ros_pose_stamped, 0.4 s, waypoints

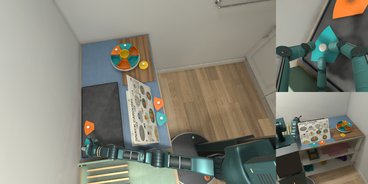R 802 -276 60, 55 -34 -76, -79 8 -61, 31, tips 0 -23 153, 20 12 152, -21 12 152. Base. Camera 425 -155 1117, -2 -37 -93, -97 21 -6
pose: {position: {x: 0.8022, y: -0.2757, z: 0.0596}, orientation: {x: -0.594, y: 0.727, z: -0.324, w: 0.115}}
gripper: {position: 0.0306}
thumb: {thumb_x: 0.0000, thumb_y: -0.0234, thumb_z: 0.1526}
index: {index_x: 0.0204, index_y: 0.0118, index_z: 0.1522}
middle: {middle_x: -0.0205, middle_y: 0.0119, middle_z: 0.1522}
base: {forward: 0.0000, left: 0.0000, turn_left: 0.000}

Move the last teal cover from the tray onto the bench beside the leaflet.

pose: {position: {x: 0.8045, y: -0.2764, z: 0.0547}, orientation: {x: -0.598, y: 0.730, z: -0.313, w: 0.107}}
thumb: {thumb_x: 0.0000, thumb_y: -0.0228, thumb_z: 0.1525}
index: {index_x: 0.0198, index_y: 0.0111, index_z: 0.1522}
middle: {middle_x: -0.0201, middle_y: 0.0117, middle_z: 0.1520}
